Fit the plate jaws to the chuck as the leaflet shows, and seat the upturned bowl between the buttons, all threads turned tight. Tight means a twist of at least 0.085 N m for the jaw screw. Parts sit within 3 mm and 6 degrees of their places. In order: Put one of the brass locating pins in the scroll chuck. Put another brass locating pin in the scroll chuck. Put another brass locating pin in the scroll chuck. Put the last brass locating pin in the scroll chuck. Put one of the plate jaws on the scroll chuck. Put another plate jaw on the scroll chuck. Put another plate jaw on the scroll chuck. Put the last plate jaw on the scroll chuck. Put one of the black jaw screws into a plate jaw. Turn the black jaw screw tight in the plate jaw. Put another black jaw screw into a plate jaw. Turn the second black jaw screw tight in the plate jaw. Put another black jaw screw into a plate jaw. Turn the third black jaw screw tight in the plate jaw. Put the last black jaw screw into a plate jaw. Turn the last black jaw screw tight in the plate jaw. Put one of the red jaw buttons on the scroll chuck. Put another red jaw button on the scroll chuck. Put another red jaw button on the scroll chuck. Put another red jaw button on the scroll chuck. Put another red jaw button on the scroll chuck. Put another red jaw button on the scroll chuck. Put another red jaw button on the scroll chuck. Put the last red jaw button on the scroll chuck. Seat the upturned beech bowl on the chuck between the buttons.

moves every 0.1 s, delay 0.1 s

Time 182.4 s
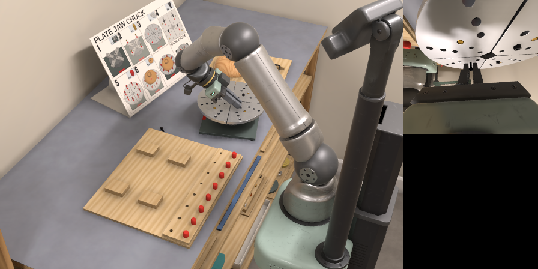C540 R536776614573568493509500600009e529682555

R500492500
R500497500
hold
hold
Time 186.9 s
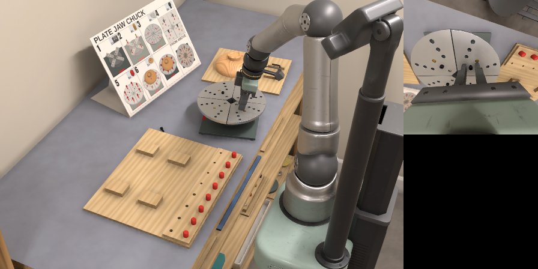C540 R538778614483599499510500400019e577663551

R500501500502453494500
R500501501502453495500
R500501500503454497500
R501501500503454497500
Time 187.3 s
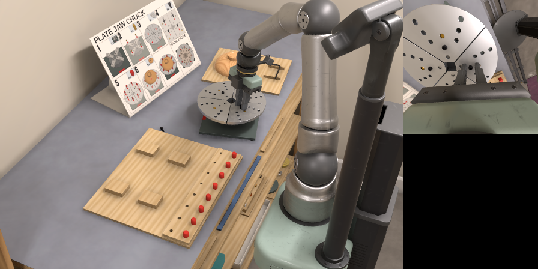C540 R538779614494600494573500431019e577665555

R500500500504454497500
R499501500504454498500e508501503
R500501500504458499500
R501500501503467500500
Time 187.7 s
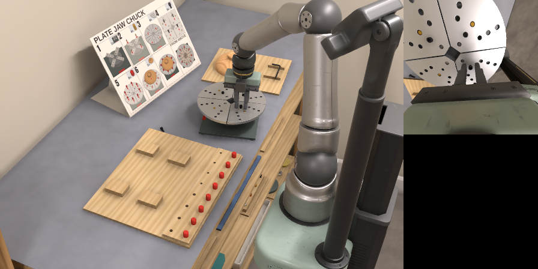C540 R538779614500600497599500486019e578665557

R499500500502478500500
R500500500501490500500
hold
hold
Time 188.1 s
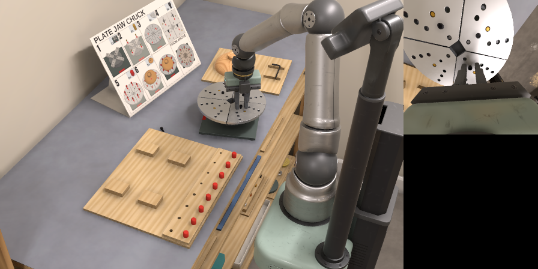C540 R538779614501600500599499514019e580665556

R500500500500500501481
hold
hold
hold
R501500500500507500500
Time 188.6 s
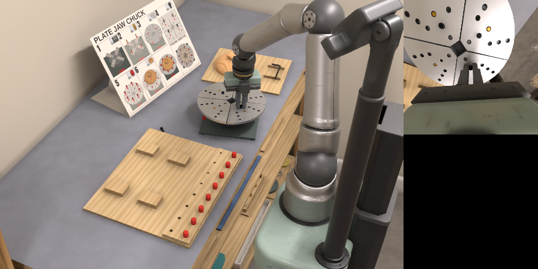C540 R537779614500600500599500514009e580665556

R501500500500527499500
R501500500500545499500
R501500500500552500500
R501500500500553500500
